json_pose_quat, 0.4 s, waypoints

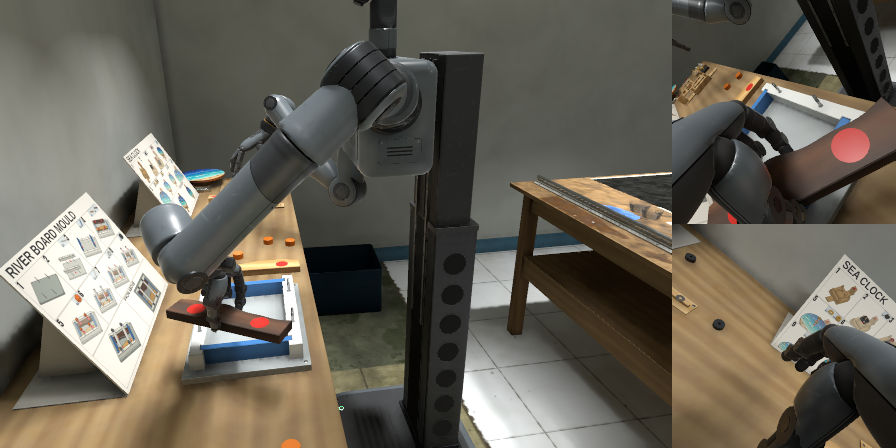R 373 -403 196, 0 0 -100, 100 0 0, 96, tips 17 -13 122, 29 106 123, 6 107 125, -18 107 121. L 419 362 136, 1 0 -100, 40 92 0, 29, tips 13 -14 123, 26 -74 125, 6 -44 65, -13 -41 58. Base. Camera 327 1125 590, -13 -92 -36, -99 15 -2
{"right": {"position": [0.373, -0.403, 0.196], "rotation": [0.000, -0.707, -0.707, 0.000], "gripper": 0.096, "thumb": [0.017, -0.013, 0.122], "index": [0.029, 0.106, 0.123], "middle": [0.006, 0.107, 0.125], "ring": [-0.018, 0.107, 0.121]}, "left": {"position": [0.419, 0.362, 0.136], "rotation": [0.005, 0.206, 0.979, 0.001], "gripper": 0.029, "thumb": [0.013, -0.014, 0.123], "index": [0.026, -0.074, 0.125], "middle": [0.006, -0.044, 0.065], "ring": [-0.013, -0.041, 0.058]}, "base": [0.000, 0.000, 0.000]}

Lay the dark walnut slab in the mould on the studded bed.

{"right": {"position": [0.373, -0.403, 0.195]}, "left": {"position": [0.419, 0.306, 0.137], "rotation": [0.003, 0.416, 0.909, -0.002], "gripper": 0.014, "thumb": [0.023, -0.056, 0.110], "index": [0.023, -0.034, 0.108], "middle": [0.006, -0.045, 0.063]}}
